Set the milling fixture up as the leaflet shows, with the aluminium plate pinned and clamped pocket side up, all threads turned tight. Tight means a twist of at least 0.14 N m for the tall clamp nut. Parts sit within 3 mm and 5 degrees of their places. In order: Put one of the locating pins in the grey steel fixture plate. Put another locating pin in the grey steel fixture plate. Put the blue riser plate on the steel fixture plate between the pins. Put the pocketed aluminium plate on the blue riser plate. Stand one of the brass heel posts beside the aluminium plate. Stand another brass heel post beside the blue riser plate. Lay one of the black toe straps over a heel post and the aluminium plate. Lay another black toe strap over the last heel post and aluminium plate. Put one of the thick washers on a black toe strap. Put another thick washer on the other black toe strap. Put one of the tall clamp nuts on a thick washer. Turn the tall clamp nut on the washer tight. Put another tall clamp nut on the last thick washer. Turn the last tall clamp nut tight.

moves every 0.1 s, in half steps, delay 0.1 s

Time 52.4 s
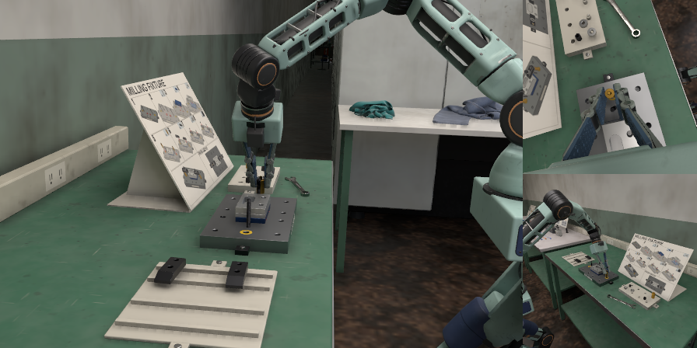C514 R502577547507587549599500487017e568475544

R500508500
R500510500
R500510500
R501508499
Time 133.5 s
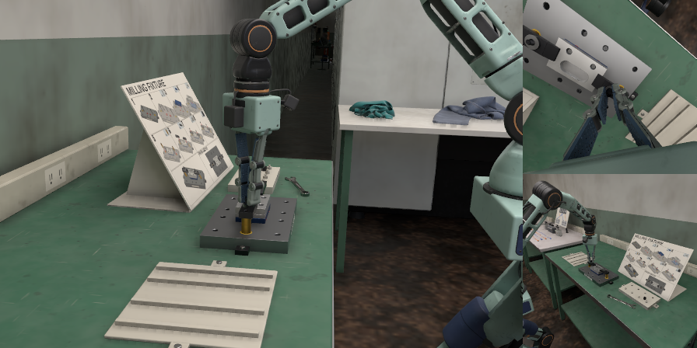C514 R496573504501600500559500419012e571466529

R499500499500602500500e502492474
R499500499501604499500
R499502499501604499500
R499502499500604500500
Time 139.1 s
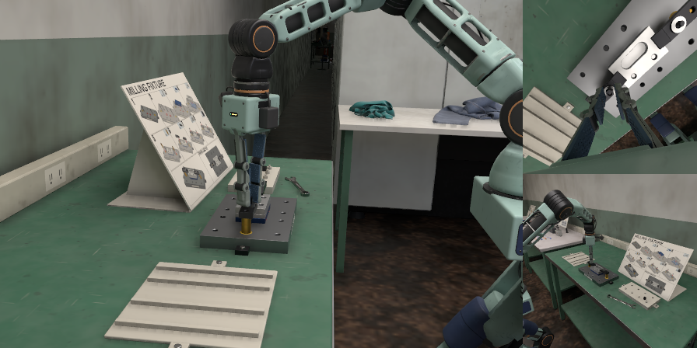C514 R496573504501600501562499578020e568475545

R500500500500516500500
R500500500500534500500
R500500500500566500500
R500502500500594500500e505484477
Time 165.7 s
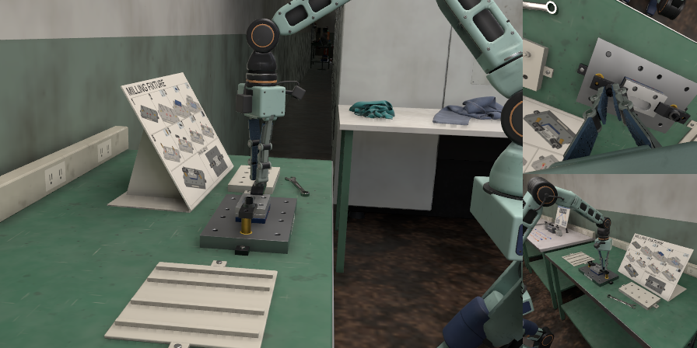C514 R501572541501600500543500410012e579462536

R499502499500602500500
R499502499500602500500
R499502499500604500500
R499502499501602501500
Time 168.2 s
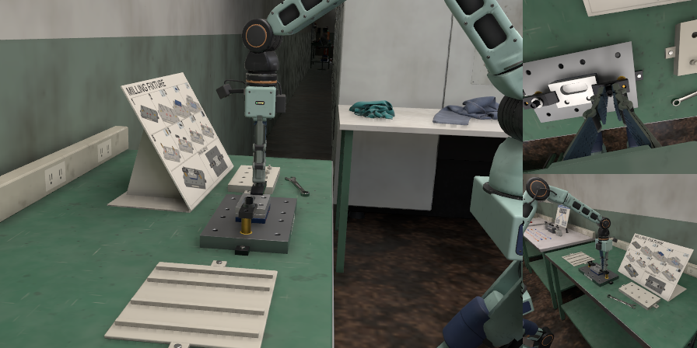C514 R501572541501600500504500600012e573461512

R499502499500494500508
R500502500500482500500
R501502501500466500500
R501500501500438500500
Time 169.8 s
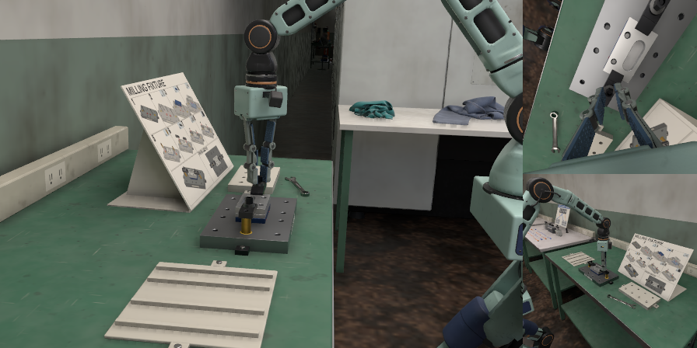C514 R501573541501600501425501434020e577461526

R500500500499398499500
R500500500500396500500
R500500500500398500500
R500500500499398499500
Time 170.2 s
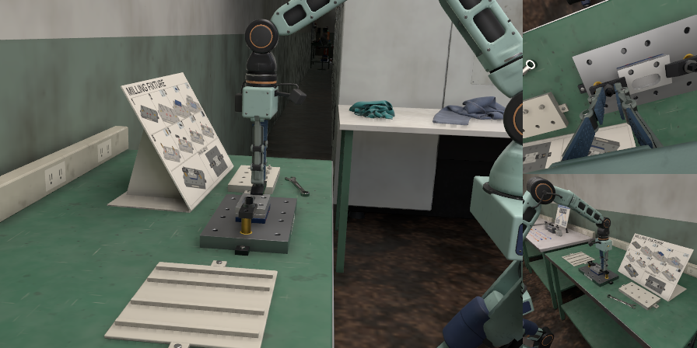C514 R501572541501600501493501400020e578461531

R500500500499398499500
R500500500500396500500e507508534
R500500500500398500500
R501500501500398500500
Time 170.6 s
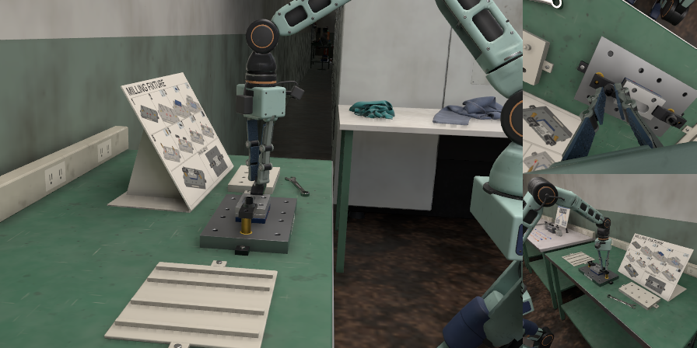C514 R501572541501600501558500419020e579463537

R500500500500396500500
R500500500499396499500
R500502500499398499500
R500500500500398500500
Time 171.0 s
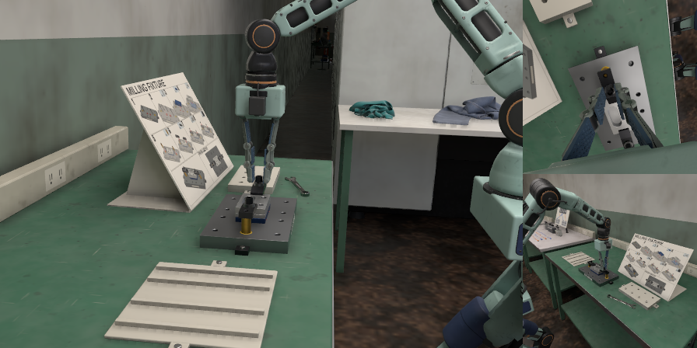C514 R501572541501600501600499493020e580465543

R500500500500406500500
R500500500500442500500
hold
hold
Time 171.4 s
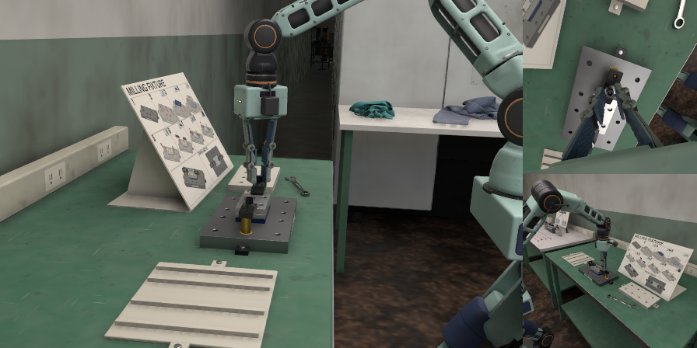C514 R501572541501600501588499547020e580467548

R500500500500500500500
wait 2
R500500500500502500480
R500500500500504500500
R500500500500516500500
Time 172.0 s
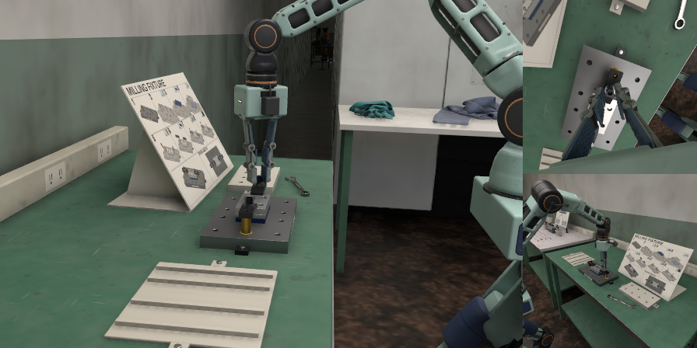C514 R501572541501600501588499547020e580467548

R500500500500534500500
R500500500500564500500
R500500500500590500500
R500500500500602500500
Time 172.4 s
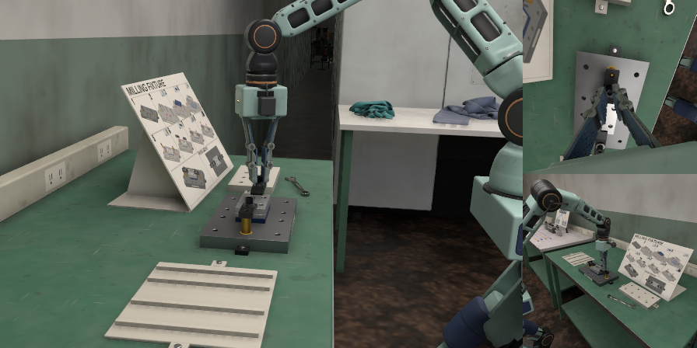C514 R501572541501600501598499521012e580466546

R500500500500602500500e497492477
R500500500500604500500
R500500500500604500500
R500502500501604501500
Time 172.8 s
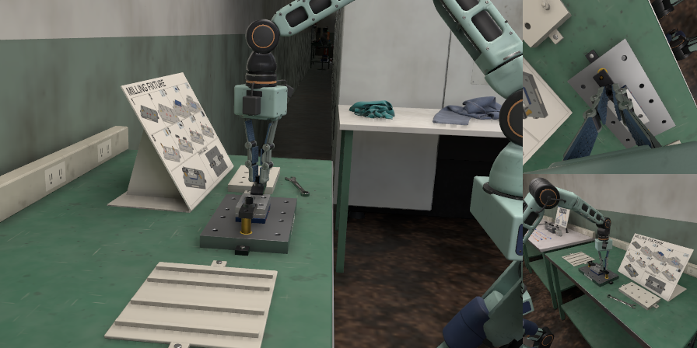C514 R501573541501600500584499446012e579464540

R500502500501602501500
R500502500500602500500
R500502500500600500500
R500502500500604500500
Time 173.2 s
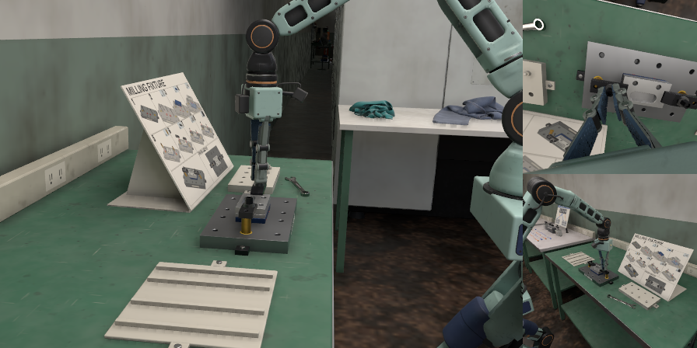C514 R501573541501600500522500402012e578462534

R500502500500604500500
R499502499500602500500
R499502499500604500500e495498482
R499502499500600500500
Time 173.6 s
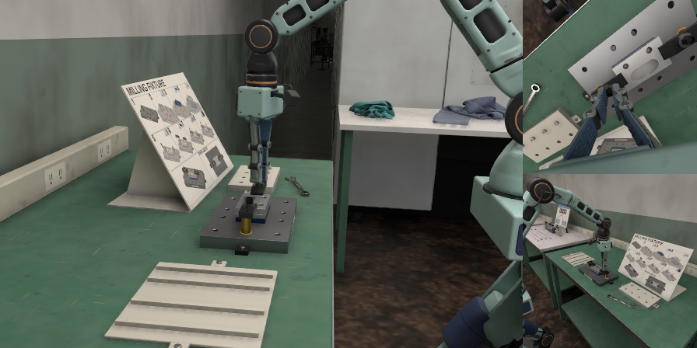C514 R501573541501600500445501416012e577461528

R499502499500602500500
R499502499500602500500
R499502499500602500500
R499502499500602500500
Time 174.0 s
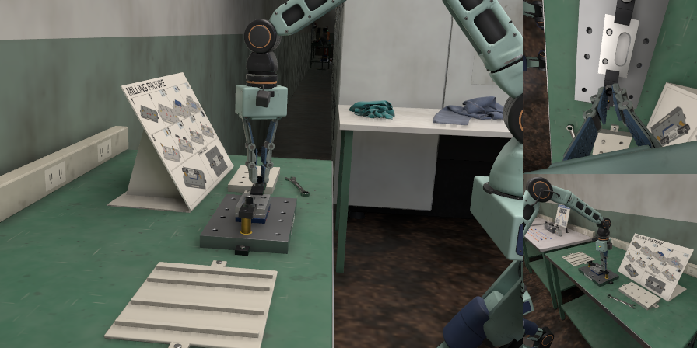C514 R501573541501600500405501470012e576460523

R499502499500604500500
R499502499500602500500
R499502499500602500500
R499502499501602499500
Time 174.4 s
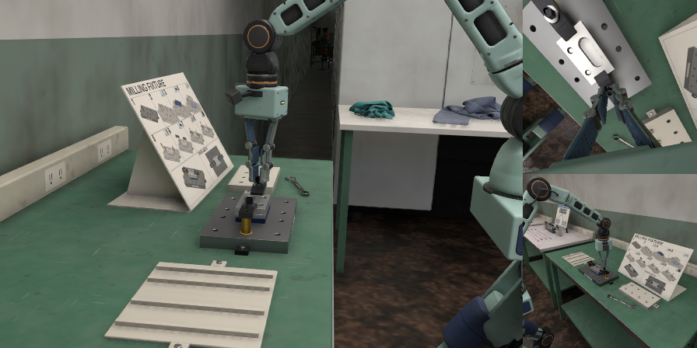C514 R501573541501600500411500546012e575461518

R499502499501604499500
R499502499500604500500e492504482
R499504499500594500500
R499502499500558500500
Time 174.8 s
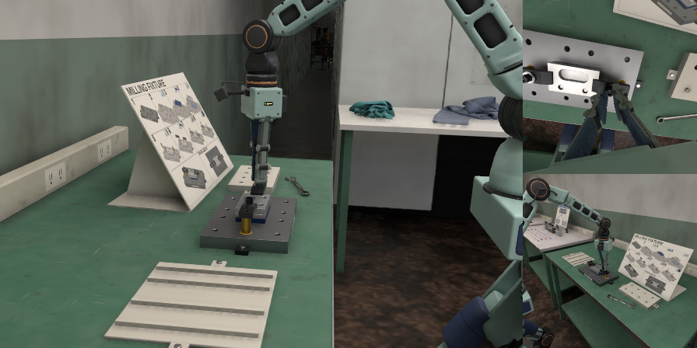C514 R501572541501600500479500598012e573461513

hold
R497502500500502500500
hold
R500500500
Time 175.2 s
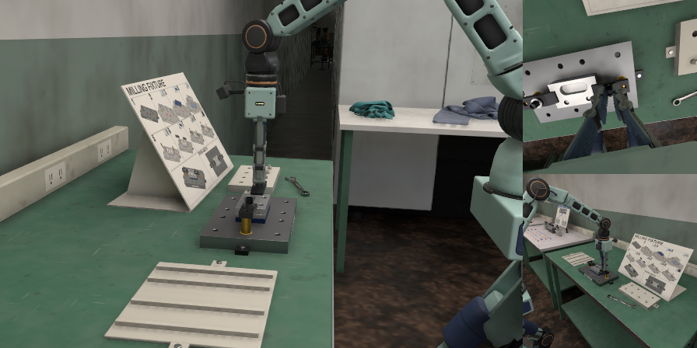C514 R501572541501600500505500600012e573462511

hold
hold
hold
R499502499500500500510
R499502499500496500508
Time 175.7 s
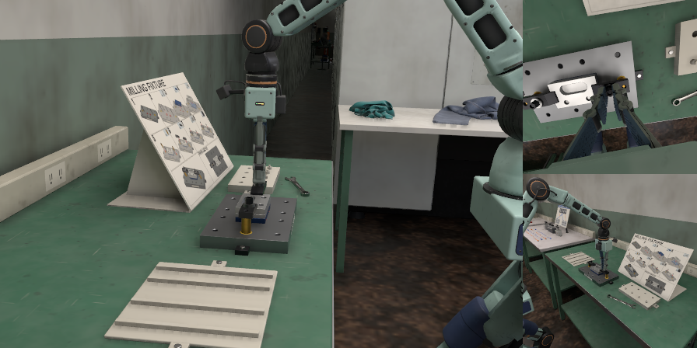C514 R501572541501600500505500600012e573461511

R499502499500482500500
R499500501500466500500
R499500501500438500500
R500500500500410500500
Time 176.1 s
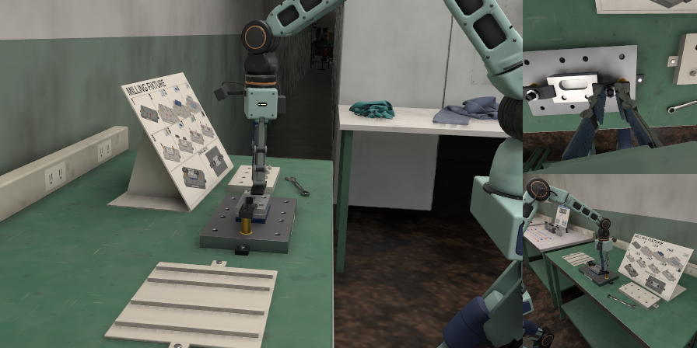C514 R501573541501600501486500599020e573462512

R501500501500398500500
R501500501500398500500
R500500500499398501500
R500500500499396501500
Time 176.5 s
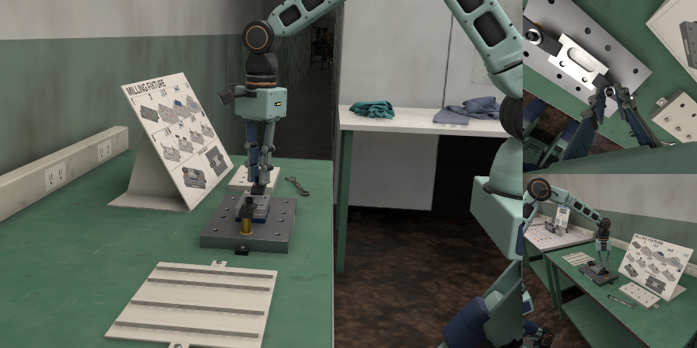C514 R501573541501600501428500569020e574461517

R500500500500396500500
R500500500500398500500
R500500500499398499500
R500500500499398499500
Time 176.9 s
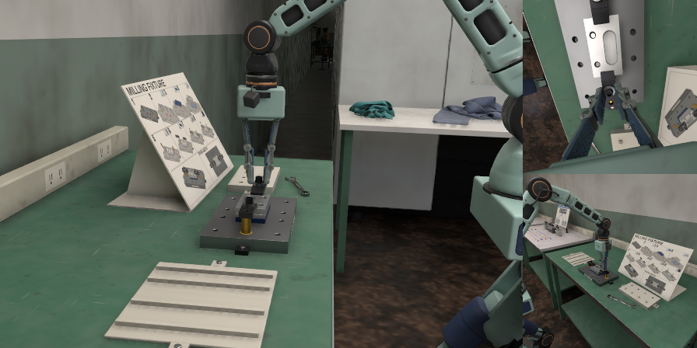C514 R501573541500600501400501497020e576460521

R500500500500398500500e506502528
R500500500500398500500
R500500500500398500500
R500500500500396500500
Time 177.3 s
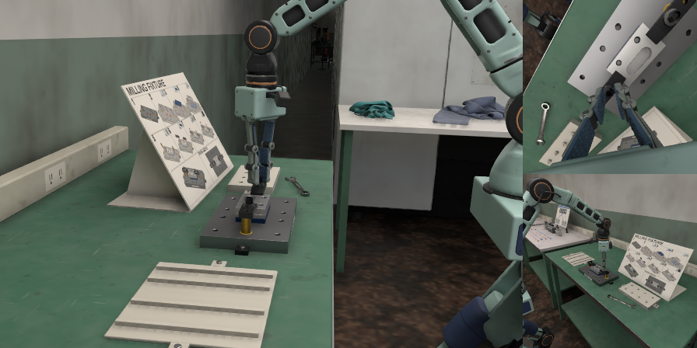C514 R501573541501600501438501421020e577461527

R500500500500396500500
R500500500499398499500
R500500500499398499500
R500500500500398500500
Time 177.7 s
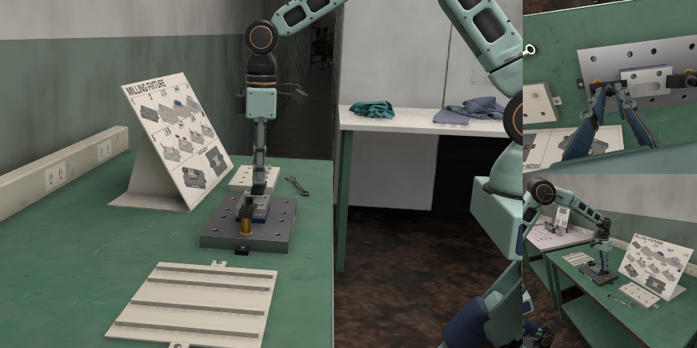C514 R501573541501600500512500401020e578462532

R500500500500396500500e507506531
R500500500500396500500
R500500500500398500500
R501500499500398500500
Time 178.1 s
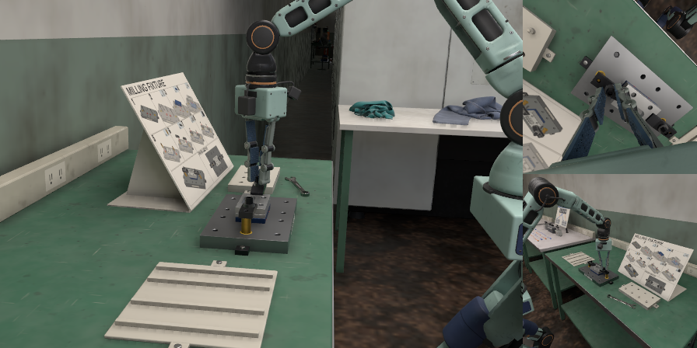C514 R501573541501600501578500438020e579463538

R500500500500398500500
R500500500499398499500
R500500500499398499500
R499500501500404500500e504516534
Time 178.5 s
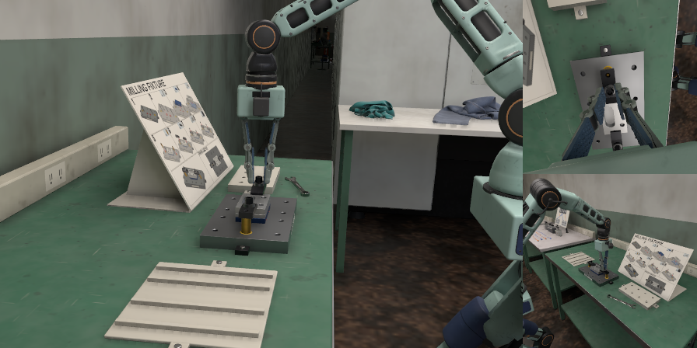C514 R501573541501600501599499511020e580465544

R501500501500440500500
R500500500500480500500
hold
hold
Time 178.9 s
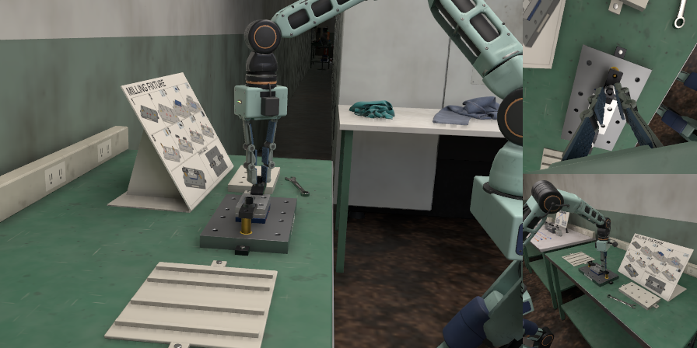C514 R501573541501600501589499546020e580467549

R501500501500502500480
R500500500500504500500
R500500500500516500500
R500500500500534500500
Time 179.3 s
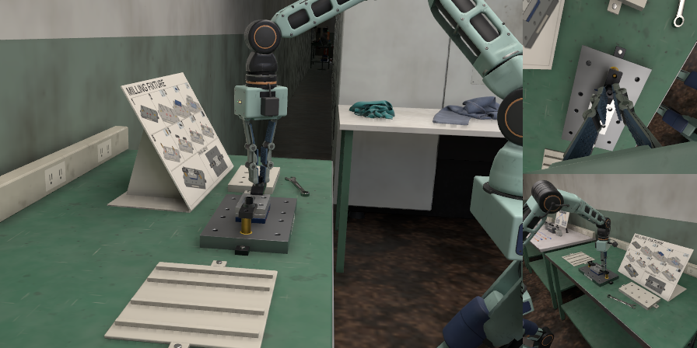C514 R501573541501600501589499545013e580467549

R500500500500564500500
R500500500500588500500
R500502500501600501500
R500502500501602501500
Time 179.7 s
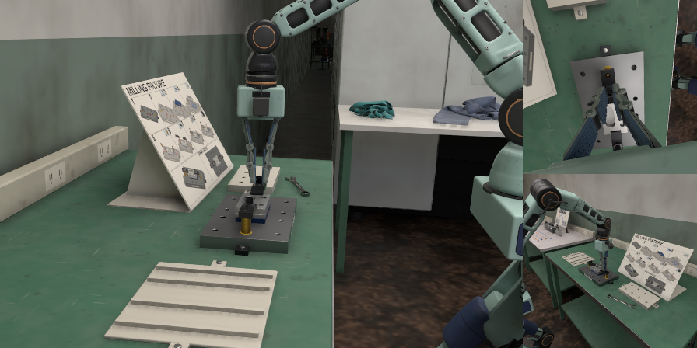C514 R501573541501600500600499501012e580465545

R500502500500604500500
R500502500500604500500
R500502500500604500500
R500502500501600499500
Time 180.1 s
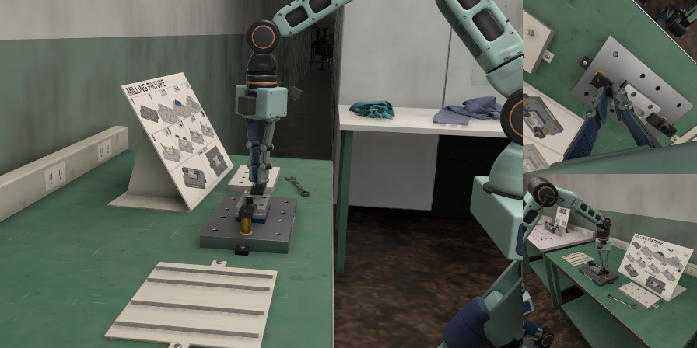C514 R501573541501600500564500423012e579463538

R500502500501602499500
R500502500500602500500e497496480
R500502500500602500500
R500502500500602500500
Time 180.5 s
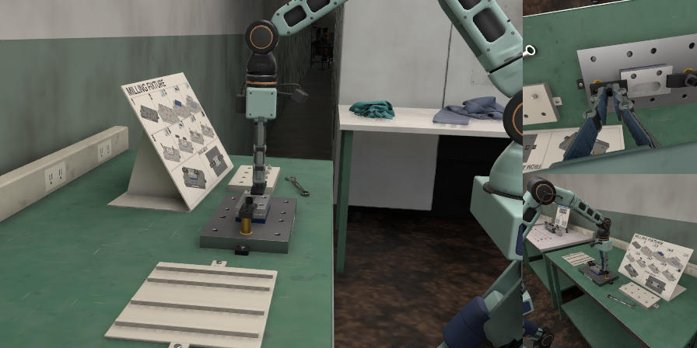C514 R501573541501600500501500400012e578462532

R499502499500602500500
R499502499500602500500
R499502499500600500500
R499502499501602499500
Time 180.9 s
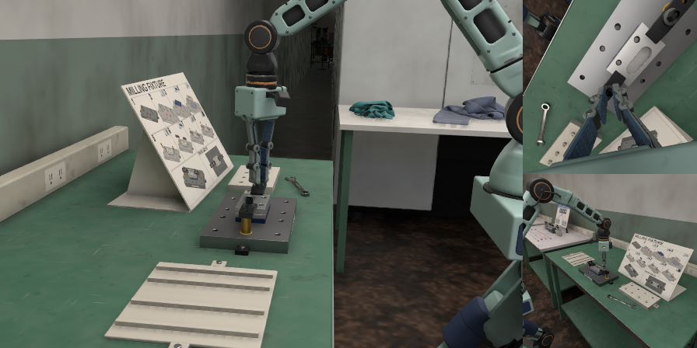C514 R501573541501600500424501436012e577461527

R499502499501602499500
R499502499501602501500
R499502499501602501500
R499502499500604500500e495500482
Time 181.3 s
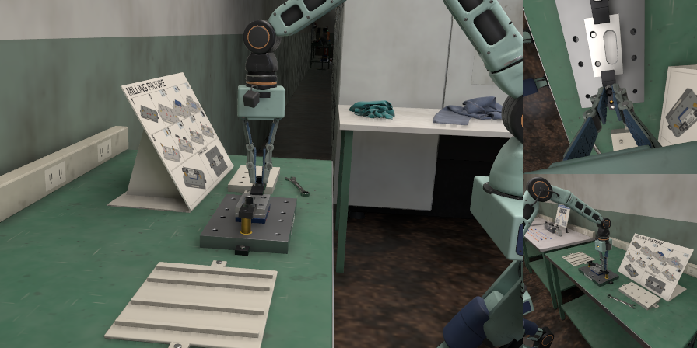C514 R501573541501600501400501508012e575461521

R499502499500602500500
R499502499500602500500
R499502499500604500500
R499504499500602500500
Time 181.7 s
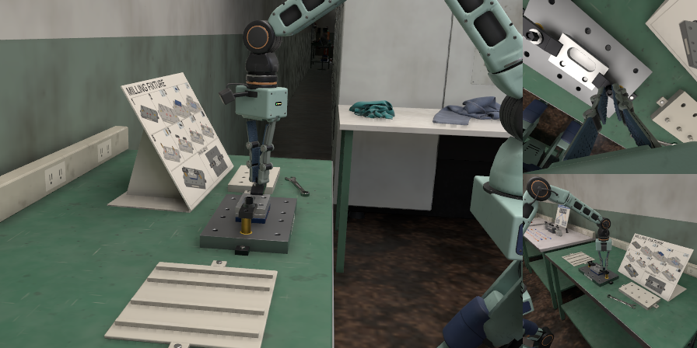C514 R501573541501600500435500576012e574461517

R499504499501602499500
R499504499501596499500
R499504499500558500500
R499504499500520500500
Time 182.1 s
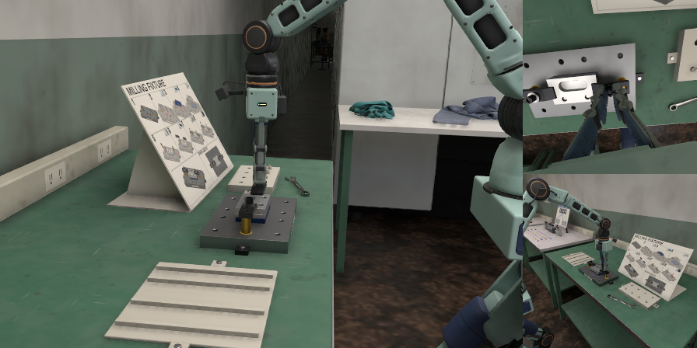C514 R501573541501600500501500600012e573462511

hold
hold
R500500500500500500500
hold
hold
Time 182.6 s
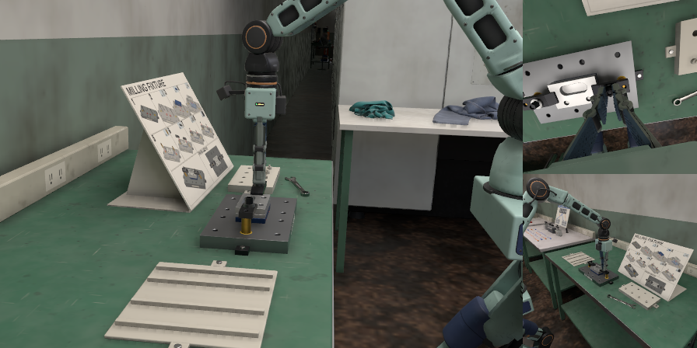C514 R501573541501600500506500600012e573462511

hold
R499502499500498500510
R499502499500494500508
R497504500500482500500
R499502501501464501500
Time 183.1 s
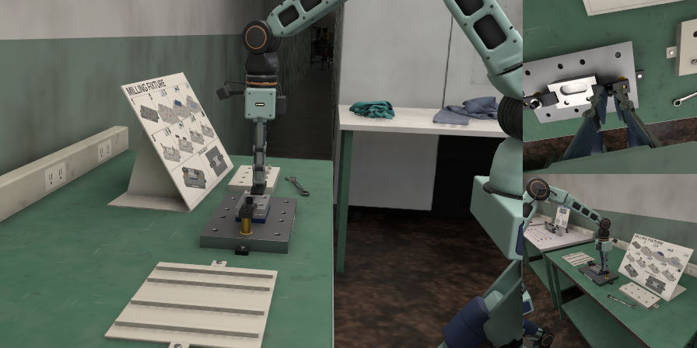C514 R501573541501600500504500600018e573462511

R500502503500436500500
R500502500500410500500
R500502500500400500500
R500502500500396500500
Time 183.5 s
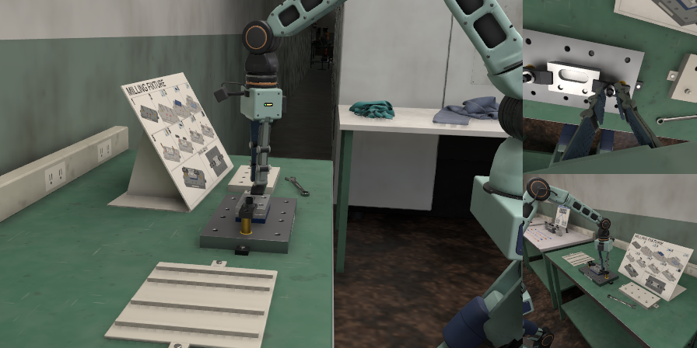C514 R501573541501600501469500595020e573461514

R500502500500398500500
R500500500500396500500
R500500500500398500500
R500500500499398499500
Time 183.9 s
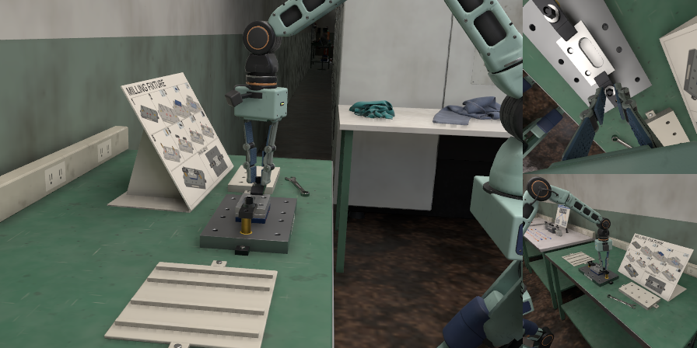C514 R501573541501600501406500535020e575461518

R500500503499398499500
R499500501500396500500
R500500500500398500500
R500500500500400500500e507502531
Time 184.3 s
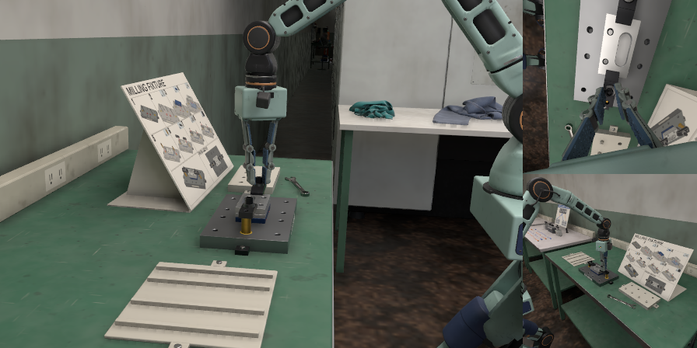C514 R501573541501600501409501459020e576461523

R500500500500398500500
R500500500499396499500
R501502499499398499500
R500502500500398500500
